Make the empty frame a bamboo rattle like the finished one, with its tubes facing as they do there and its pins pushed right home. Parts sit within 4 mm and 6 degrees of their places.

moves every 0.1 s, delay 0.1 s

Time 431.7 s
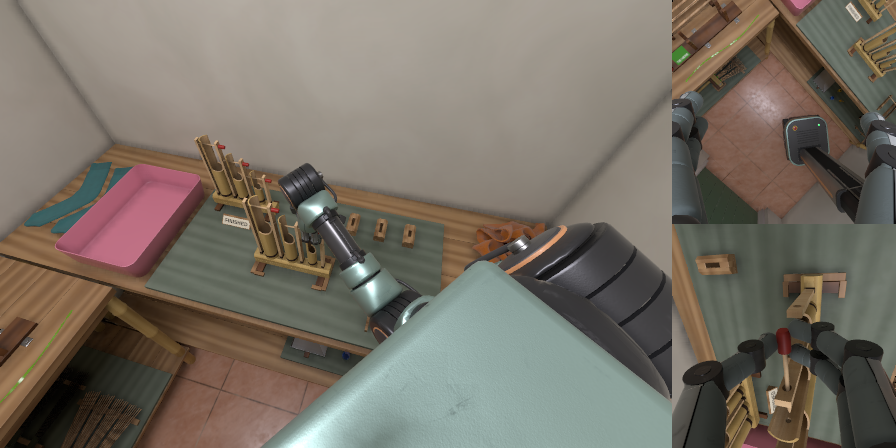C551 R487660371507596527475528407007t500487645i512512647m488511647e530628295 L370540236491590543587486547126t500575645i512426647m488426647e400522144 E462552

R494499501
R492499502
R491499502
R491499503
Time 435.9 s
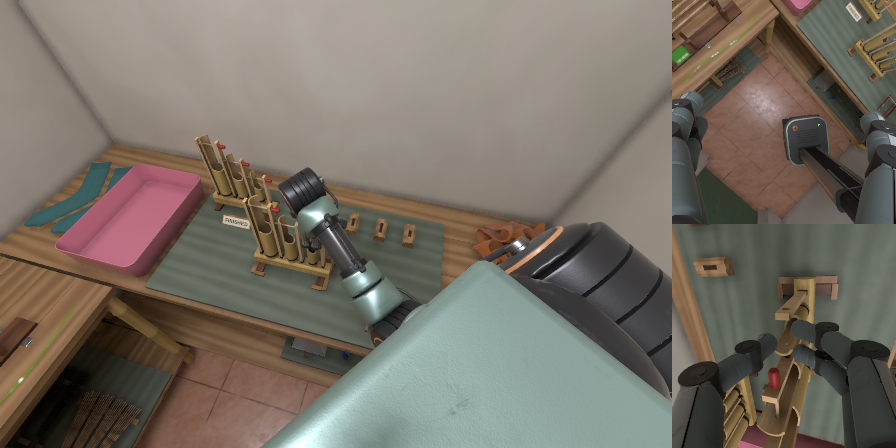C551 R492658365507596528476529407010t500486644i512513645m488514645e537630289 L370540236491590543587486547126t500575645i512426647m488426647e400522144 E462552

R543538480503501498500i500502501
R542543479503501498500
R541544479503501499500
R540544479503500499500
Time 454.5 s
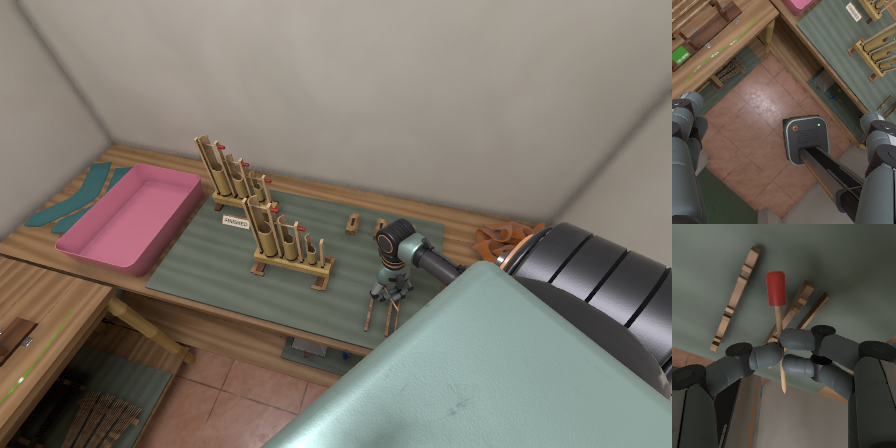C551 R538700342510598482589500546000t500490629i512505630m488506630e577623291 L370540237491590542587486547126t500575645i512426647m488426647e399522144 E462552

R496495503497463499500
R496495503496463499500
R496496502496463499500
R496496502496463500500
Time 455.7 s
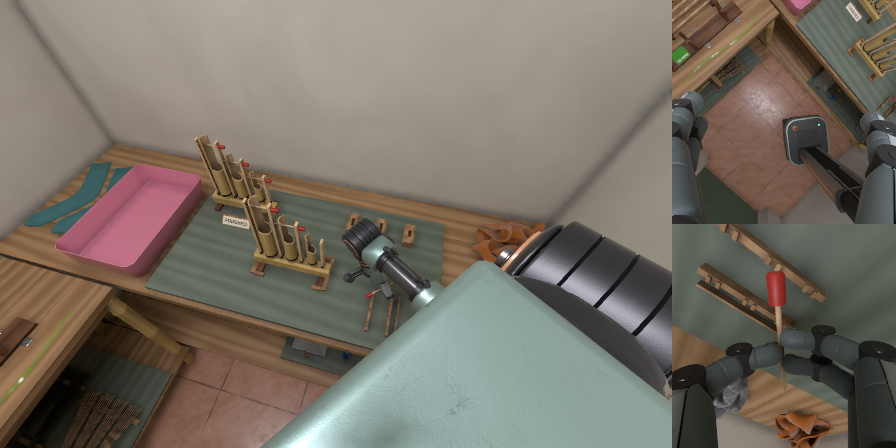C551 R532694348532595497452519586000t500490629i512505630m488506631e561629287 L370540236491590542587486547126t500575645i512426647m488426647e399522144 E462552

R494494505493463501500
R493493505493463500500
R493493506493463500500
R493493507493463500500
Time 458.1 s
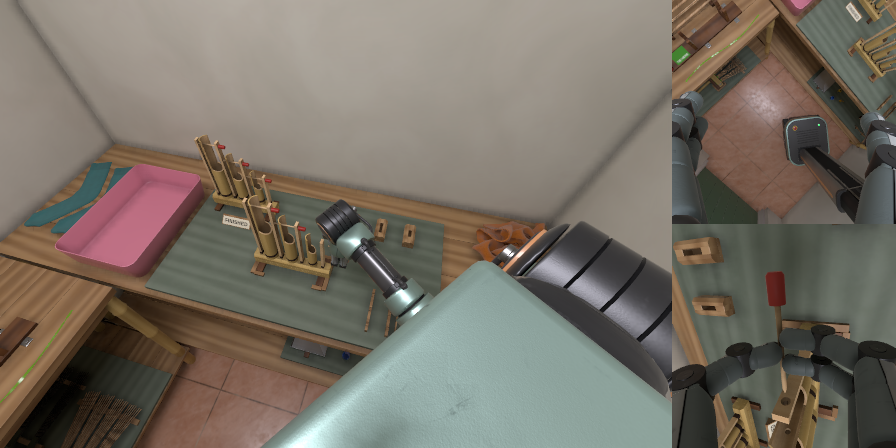C551 R505676366508594532475533409000t500490629i512505631m488506631e551631286 L370540236491590543587486547126t500575645i512426647m488426647e400522144 E462552

hold
R502499500
hold
hold
hold
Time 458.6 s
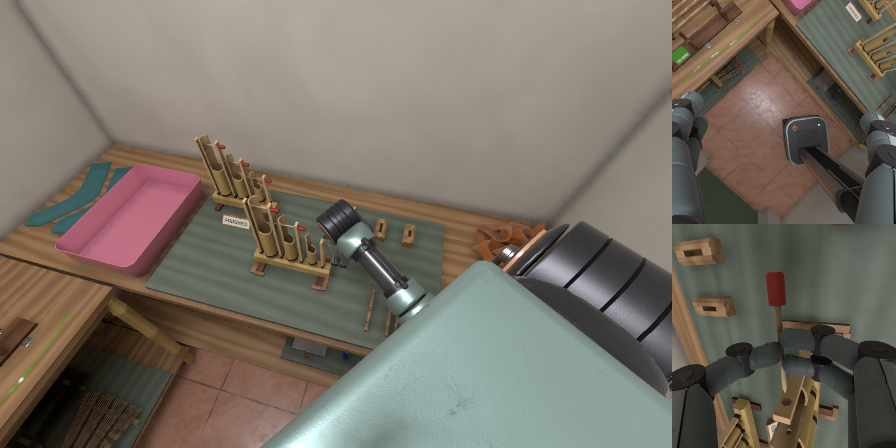C551 R506676366508594532475533409000t500490629i512505631m488506631e551631286 L370540236491590542587486547126t500575645i512426647m488426647e400522144 E462552

R498500500499501499500
R493501501
R489500502
R488499503
R489499503501500502500
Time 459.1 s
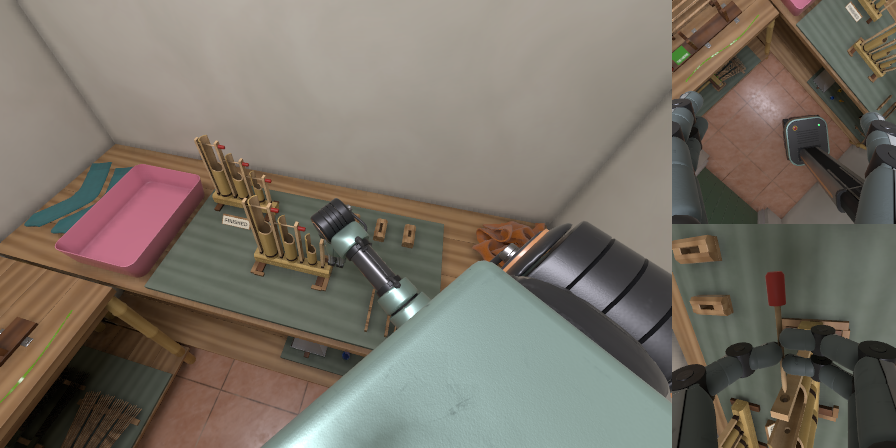C551 R502676366509595531474533409000t500490629i512505631m488506631e545631287 L370540236491590542587486547126t500575645i512426647m488426647e400522144 E462552

R491501502501500505500
R493502502502500508500
R496502502503500510500
R497502501503500510500
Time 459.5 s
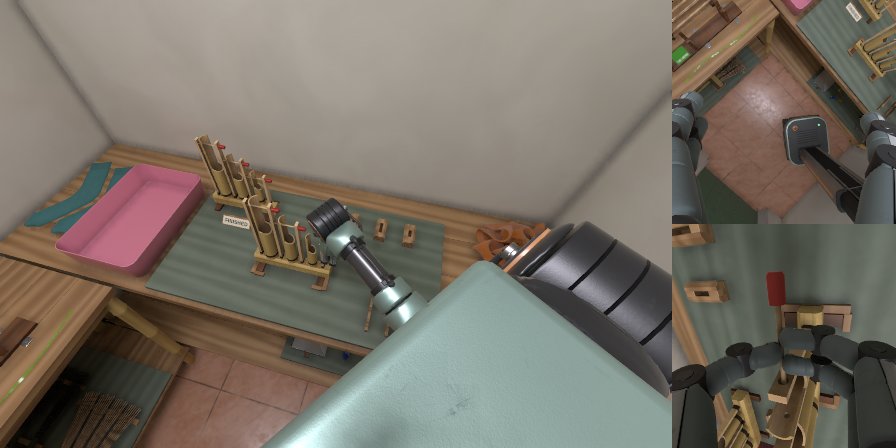C551 R498677368502594533472533410000t500490629i512505631m488506631e547631286 L370540236491590543587486547126t500575645i512426647m488426647e400522144 E462552

R498501500502500508500
R499500500501500505500
hold
hold
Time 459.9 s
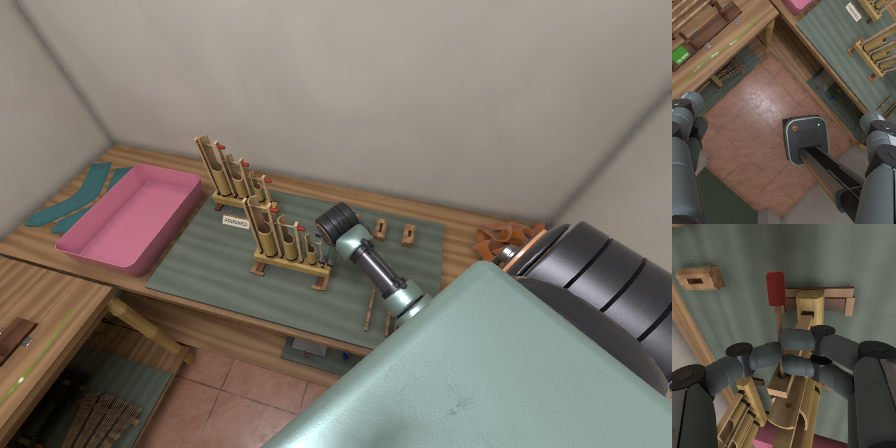C551 R496677368493593536469532411000t500490629i512505631m488506631e550631286 L370540236491590543587486547126t500575645i512426647m488426647e399522144 E462552

hold
Rm500500501
Rt500501499i500499499m500500501
Rt500499500i500501500m500501500
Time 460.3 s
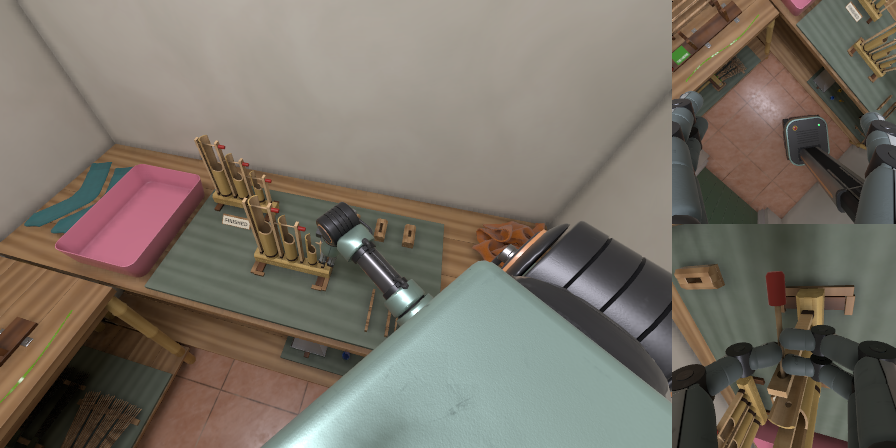C551 R496677368493593536469532411000t500490629i512505631m488506631e551631286 L370540236491590542587486547126t500575645i512426647m488426647e400522144 E462552

Rt500498500i500502500m500502500
Rt500496500i500504500m500504499
Rt500492500i500510500m500510500
Rt500491501i500512500m500512500
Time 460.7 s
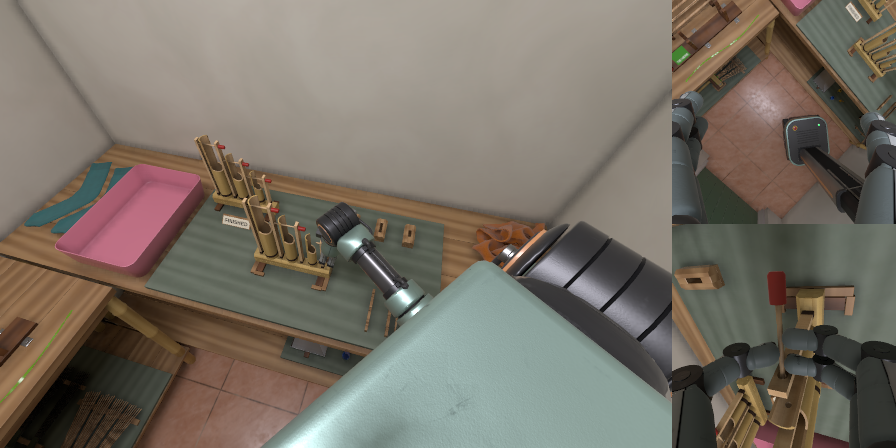C551 R497677368493593536469532411007t500486629i512509630m488510630e551631286 L370540236491590543587486547126t500575645i512426647m488426647e400522144 E462552

Rt500494500
hold
hold
hold
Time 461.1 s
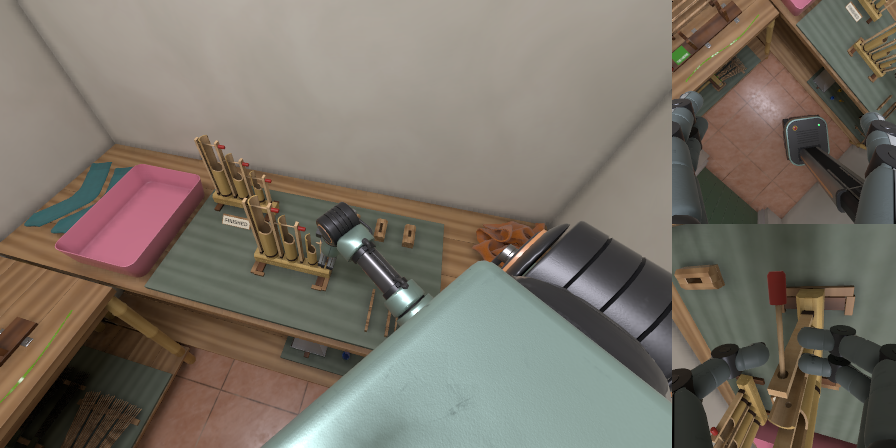C551 R496677368493593536469532411022t500480629i512519631m488519631e551631286 L370540236491590543587486547126t500575645i512426647m488426647e400522144 E462552

hold
R502500500
R506501499
R512503498501500500500
R519506497502499501500
R523507496
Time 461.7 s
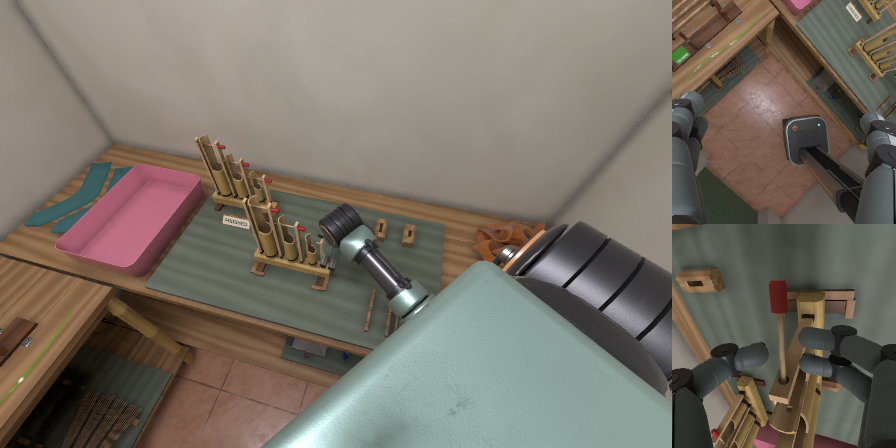C551 R499678368493593536469532411022t500480629i512519631m488519631e556631285 L370540236491590542587486547126t500575645i512426647m488426647e400522144 E462552

R522506497501499502500
R515504498501499501500
R508502499
hold
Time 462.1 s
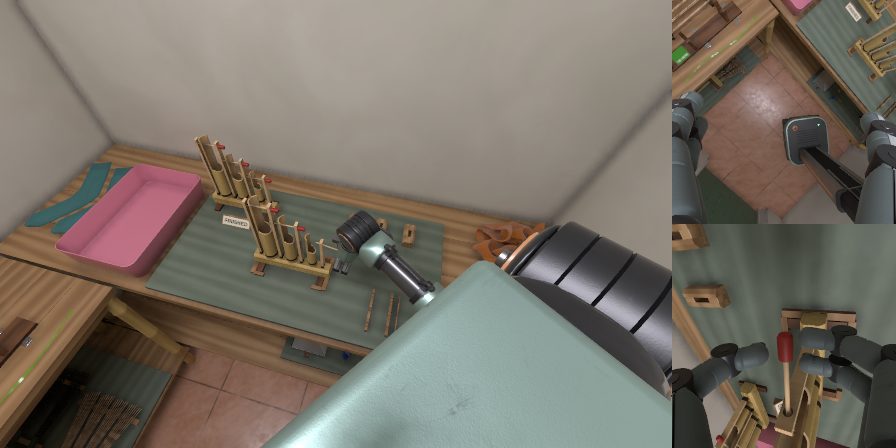C551 R506681367491592538470534411022t500480629i512519631m488519631e564629284 L370540236491590543587486547126t500575645i512426647m488426647e399522144 E462552

hold
hold
Rt500505501i500496500m500496500
Rt500506501i500495500m500495500
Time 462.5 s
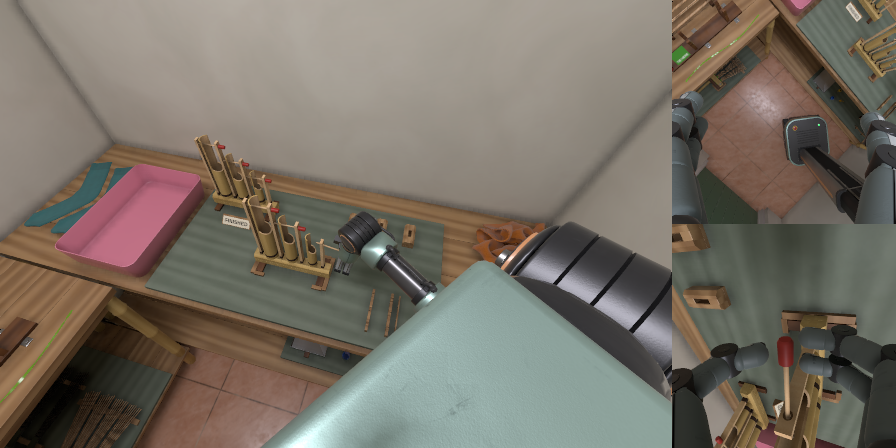C551 R507681367491592538470534411022t500480629i512519631m488519631e564629284 L370540237491590542587486547126t500575645i512426647m488426647e400522144 E462552

Rt500505500i500495500m500495500
Rt500504500i500495500m500495500
Ri500495500m500495500
Rt500503500i500495500m500495500
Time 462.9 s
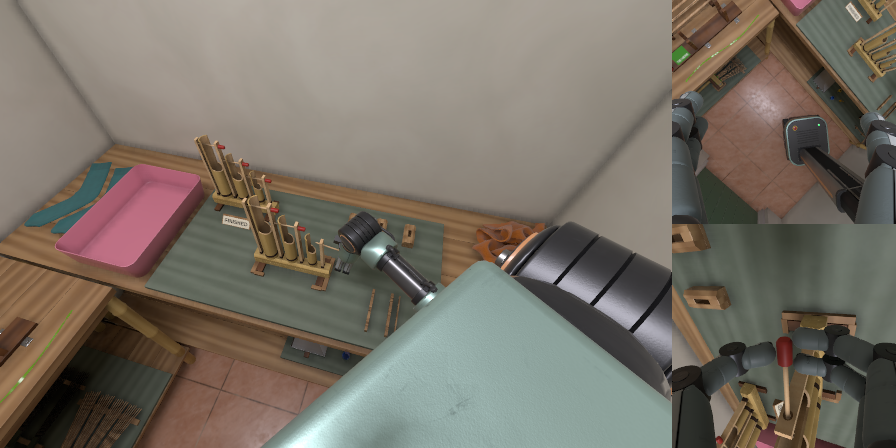C551 R507681367491592538470534411010t500486630i512513631m488513631e564629284 L370540237491590543587486547126t500575645i512426647m488426647e399522144 E462552

Rt500498500i500500499m500495500
Rt500500499i500499499m500499499
Rt500503497i500498498m500499498
hold
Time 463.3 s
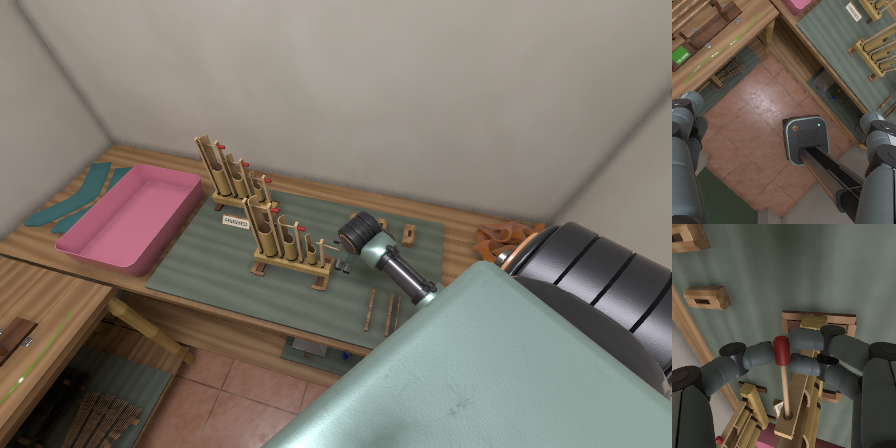C551 R507681367491592538470534411009t500485630i512512630m488510631e564629284 L370540236491590542587486547126t500575645i512426647m488426647e399522144 E462552

Rt500503499m500499499
R501498499500500499500i500498500
R501497499499500496500
R500495500498500493500
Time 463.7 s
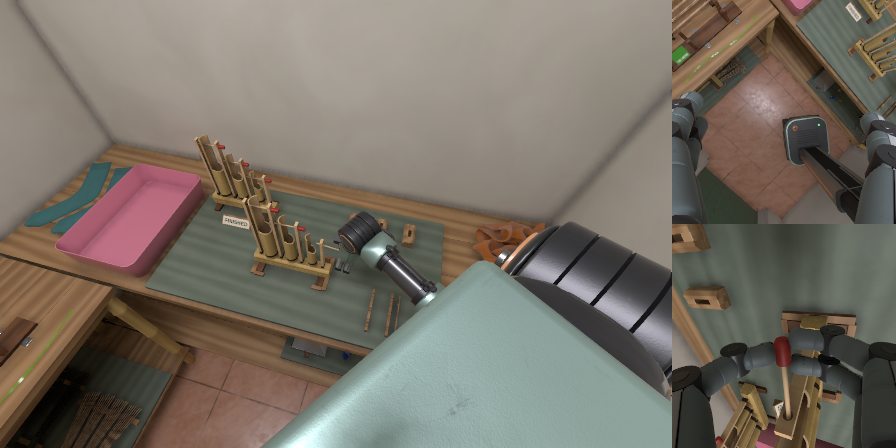C551 R507681367492592538470534411008t500486629i512511630m488511630e563630284 L370540236491590542587486547126t500575645i512426647m488426647e399522144 E462552

R499493500498500491500
R498492500497499490500
R498493499497499490500
R497495500498500493500i500497499
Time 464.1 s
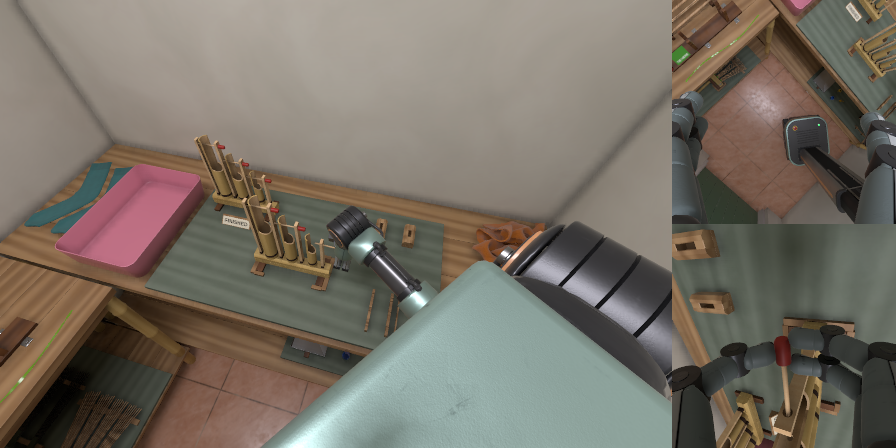C551 R506678367504594534475534409008t500486629i512511631m488511630e553631286 L370540237491590542587486547126t500575645i512426647m488426647e400522144 E462552

R495497501499500496500
R496498501m500498500
Ri500497498m500498499
hold
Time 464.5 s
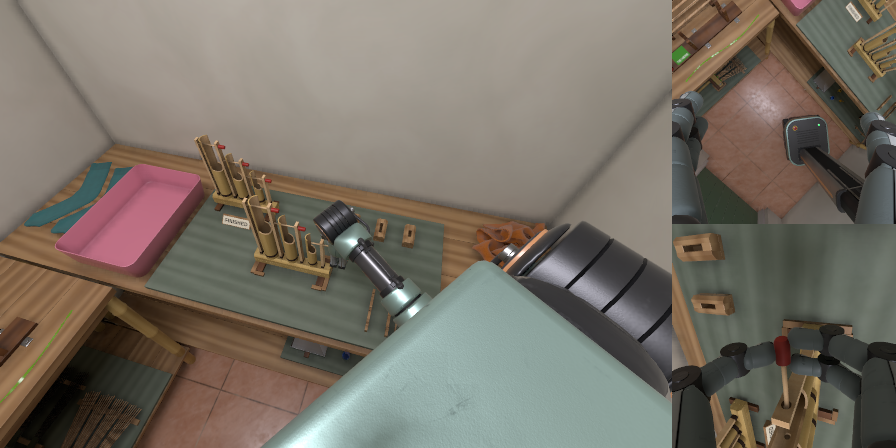C551 R505677367509594533477534409008t500486630i512511631m488511631e549631286 L370540236491590542587486547126t500575645i512426647m488426647e400522144 E462552

hold
R500499499500501501500t500503499
R498499499500503501500
R495499500
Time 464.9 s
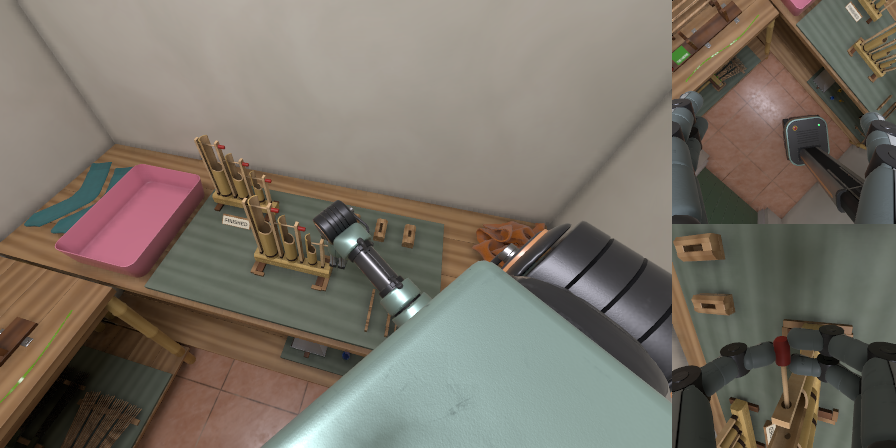C551 R504677367509594533476534409008t500486630i512511630m488510630e548631286 L370540236491590543587486547126t500575645i512426647m488426647e399522144 E462552

R493499501t500503498
R492499502
R492500503
R492500502
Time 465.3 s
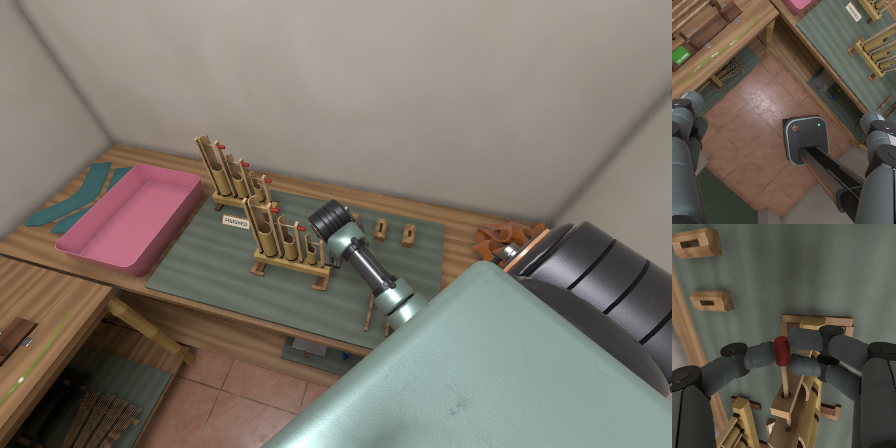C551 R501677368510594532475534409007t500486629i512511630m488510630e544631287 L370540236491590542587486547126t500575645i512426647m488426647e400522144 E462552

R492499502
R493499502
R493499502
hold
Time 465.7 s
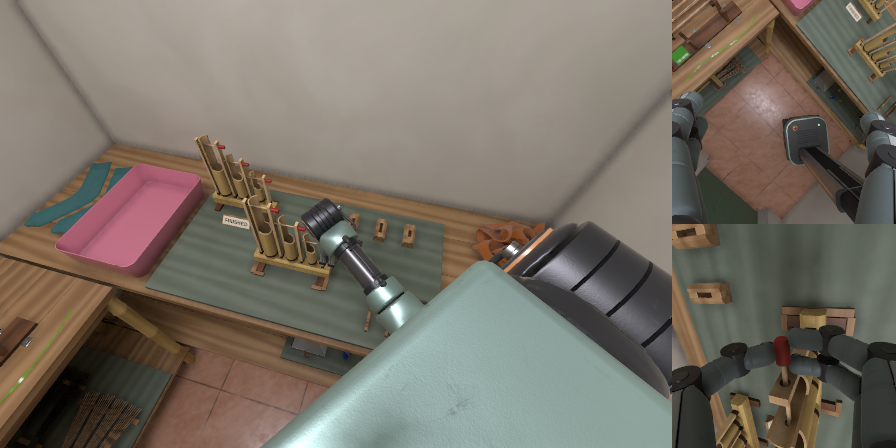C551 R497677369510594532475534409007t500486629i512511630m488511630e540631287 L370540236491590542587486547126t500575645i512426647m488426647e400522144 E462552

hold
hold
hold
Rt500502499m500499500
Rt500501500i500499500
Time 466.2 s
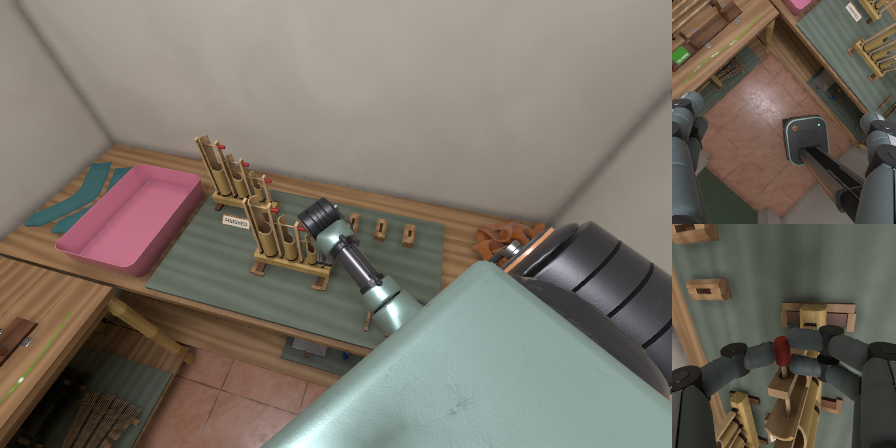C551 R496677369509594533475534409008t500486629i512511630m488511630e540631288 L370540236491590543587486547126t500575645i512426647m488426647e400522144 E462552

Rt500499500i500501500m500501500
Rt500498500i500502500m500502500
Rt500496500i500504500m500504500
Rt500495500i500505500m500505500
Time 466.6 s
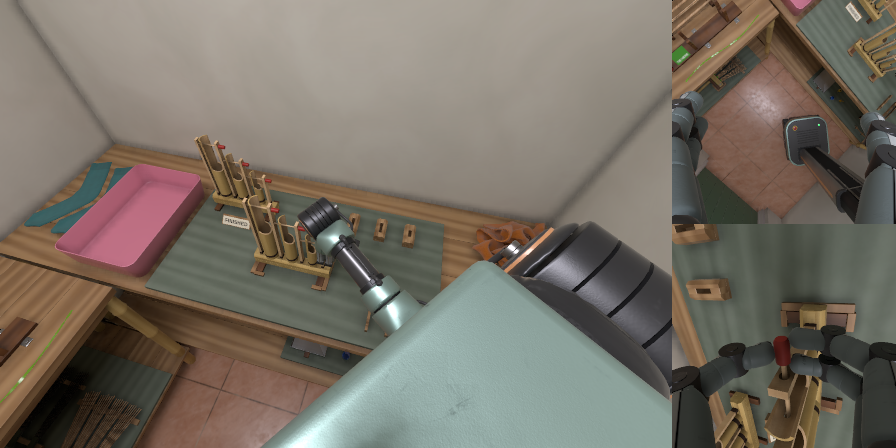C551 R497677369509594533475534409012t500484630i512513630m488512631e540631288 L370540236491590543587486547126t500575645i512426647m488426647e400522144 E462552

Rt500497500i500505500m500505500
Rm500504500
Ri500502500
hold
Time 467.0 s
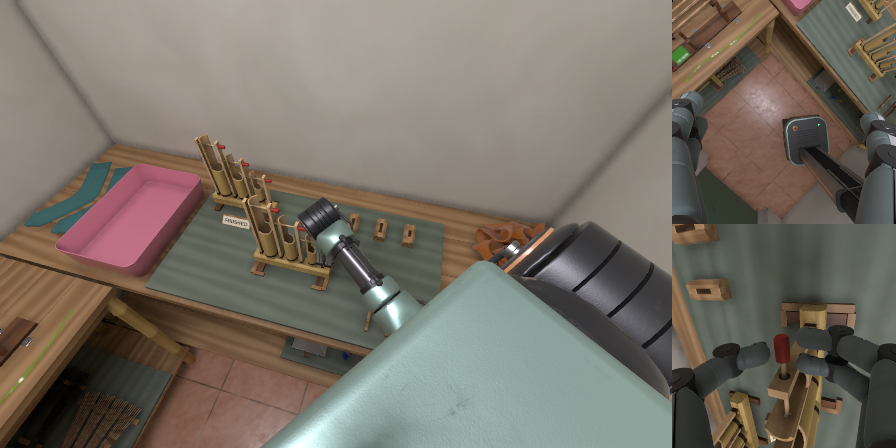C551 R497677369509594533475534409020t500481630i512517630m488518631e540631288 L370540236491590543587486547126t500575645i512426647m488426647e400522144 E462552

hold
R506500499
R511500497501499500500
R514501494
R514502491501499501500
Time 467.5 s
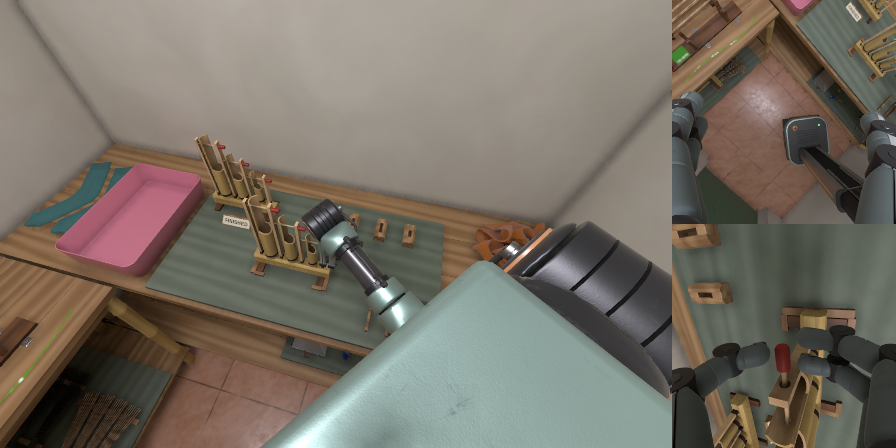C551 R500678368509594533476535409020t500481630i512518630m488518631e544631286 L370540236491590542587486547126t500575645i512426647m488426647e400522144 E462552

R508504489
R500504489
R494502493
R493500498
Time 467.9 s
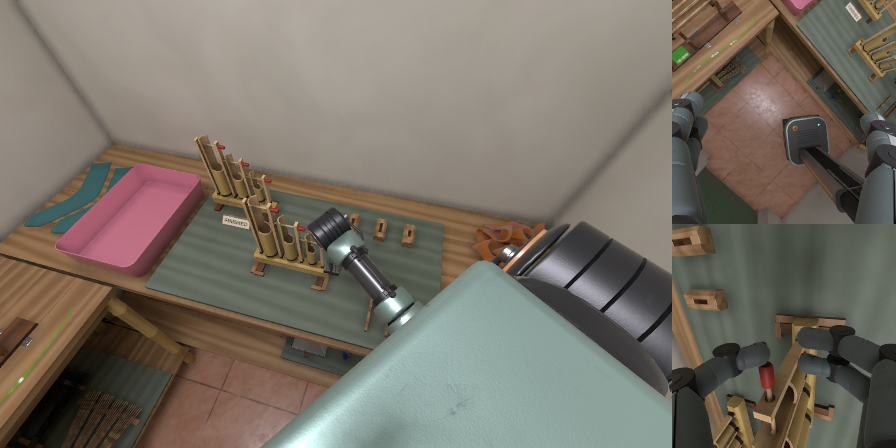C551 R500679364509594534476535410020t500481630i512518630m488518631e545632282 L370540236491590543587486547126t500575645i512426647m488426647e399522144 E462552

R494500501
R495500502
R496499502
R496499501
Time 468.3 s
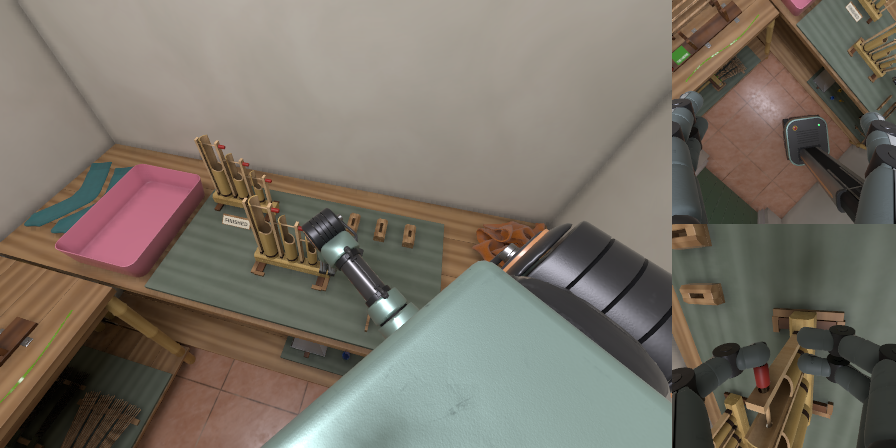C551 R498679364509594534476535410020t500481630i512518630m488518631e542632282 L370540236491590542587486547126t500575645i512426647m488426647e400522144 E462552

R498499500
hold
R501499500
hold
R502499500t500497500i500504500m500504500
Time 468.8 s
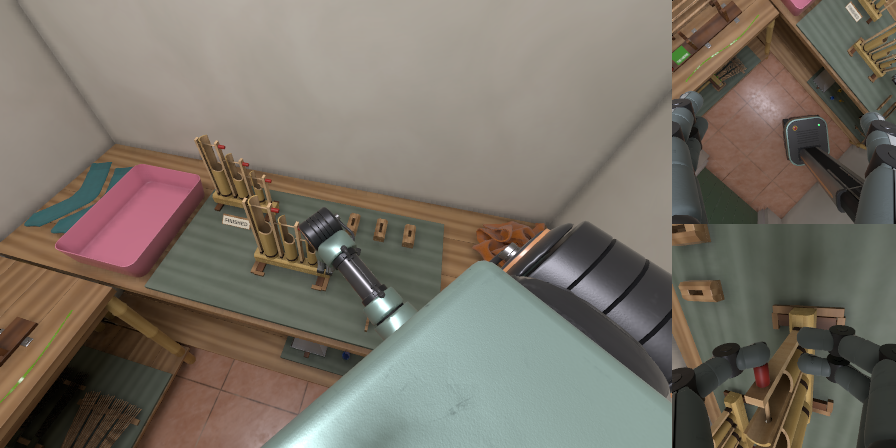C551 R497679365509594534476535410020t500481630i512518630m488518631e541632283 L370540236491590543587486547126t500575645i512426647m488426647e400522144 E462552

R506497499t500489500i500512500m500512500
R513494497t500483505i500520509m500520508
R523489495t500481512i500518513m500517513
R532484494501500502500t500485513m500511511
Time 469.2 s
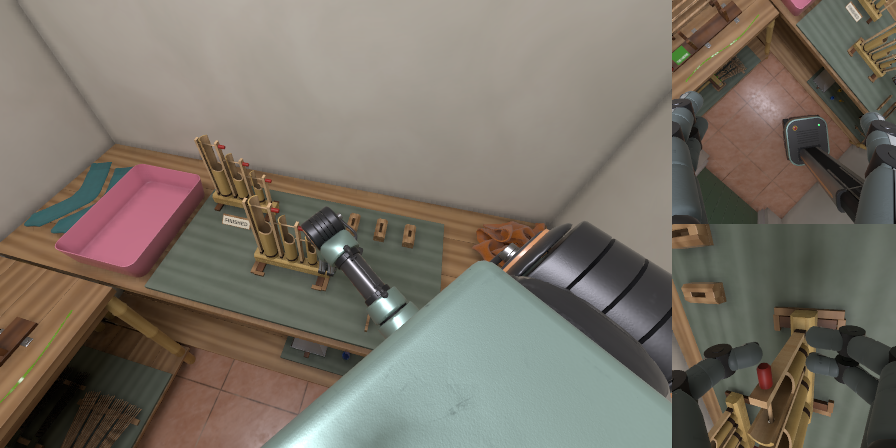C551 R500678364508594534476535409046t500469633i512531635m488532635e546632282 L370540236491590542587486547126t500575645i512426647m488426647e400522144 E462552

R532475493505500509500t500491509i500505506m500505506
R525466491509501516500i500504503m500505503
R516460488510500519500m500504502
R509459487508499518500
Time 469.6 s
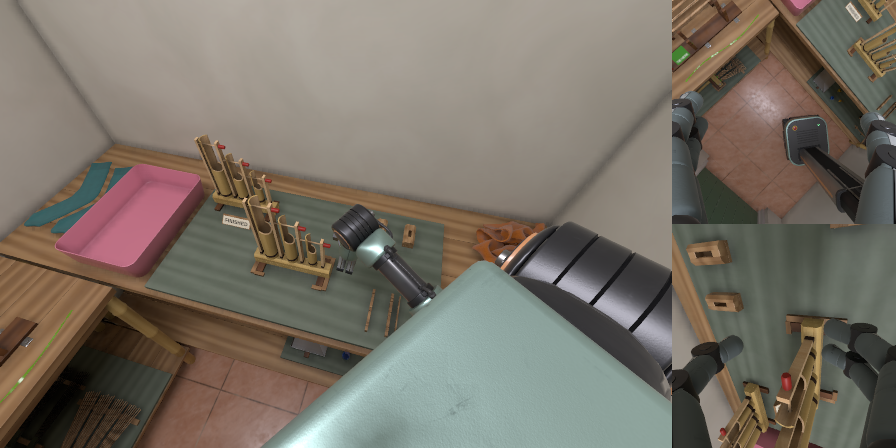C551 R511666361494590542469539413068t500457644i512541644m488542644e574626282 L370540236491590543587486547126t500575645i512426647m488426647e399522144 E462552

R506460485503499514500
R507460484497498507500
R507467486494498501500
R506477490495499499500t500499500
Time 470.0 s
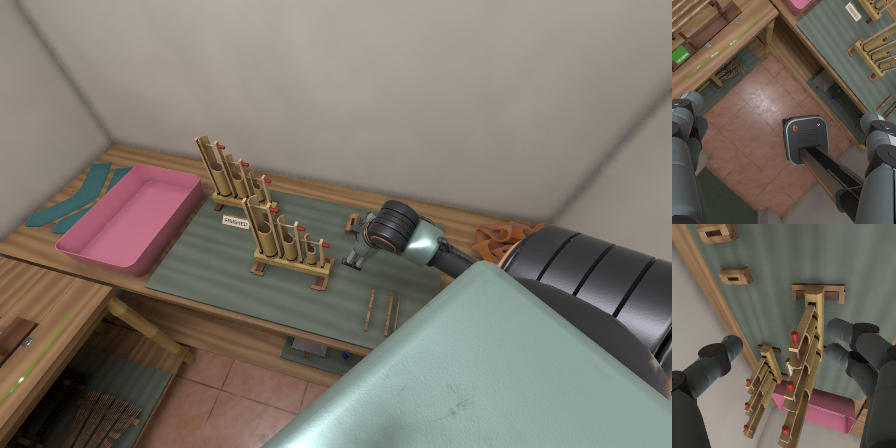C551 R513649355479587544465535413069t500456644i512543645m488543645e597608296 L370540237491590543587486547126t500575645i512426647m488426647e399522145 E462552

R504487494497500499500
hold
hold
hold
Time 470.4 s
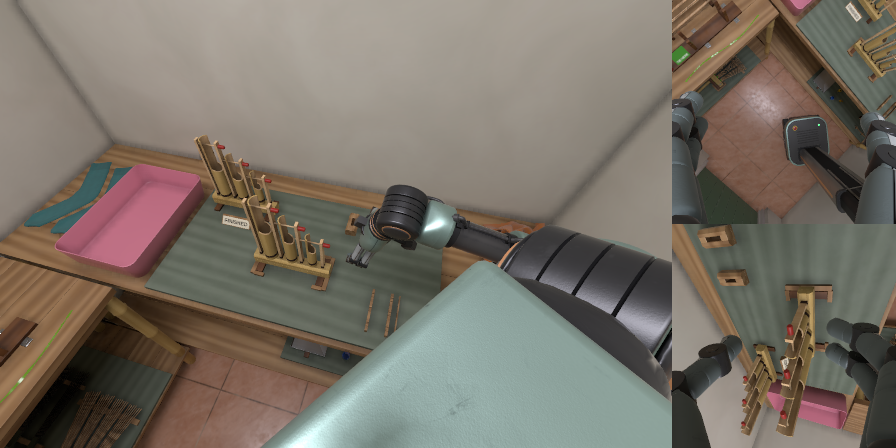C551 R514644352480589540466532412070t500456644i512543645m488543645e600602301 L370540237491590542587486547126t500575645i512426647m488426647e399522144 E462552

hold
hold
hold
hold
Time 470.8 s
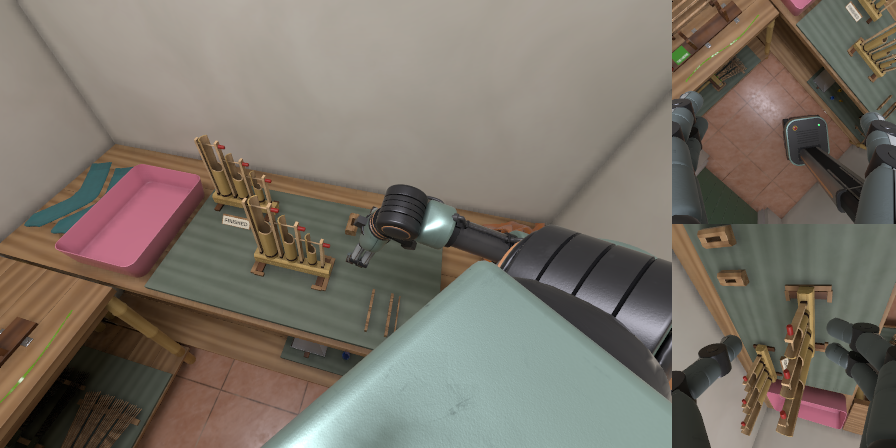C551 R514645352480589540466532412070t500456644i512543645m488543645e600603301 L370540237491590542587486547126t500575645i512426647m488426647e399522144 E462552

hold
hold
hold
hold
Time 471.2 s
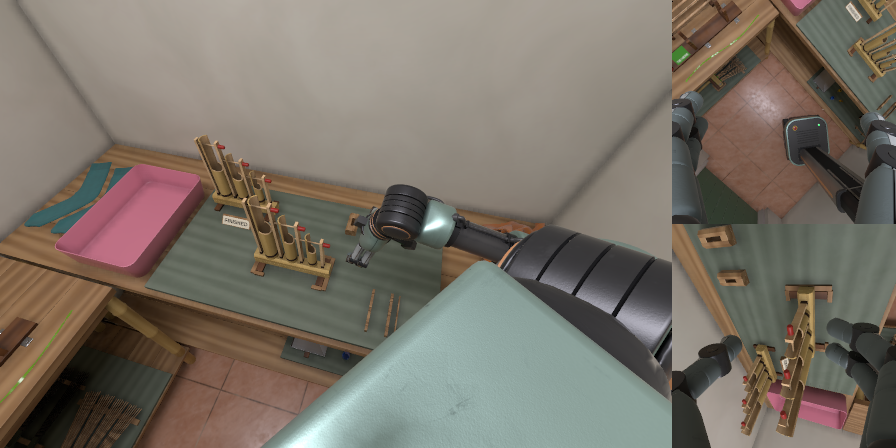C551 R514645352480589540466532412070t500456644i512543645m488543645e599603301 L370540237491590542587486547126t500575645i512426647m488426647e399522144 E462552

done
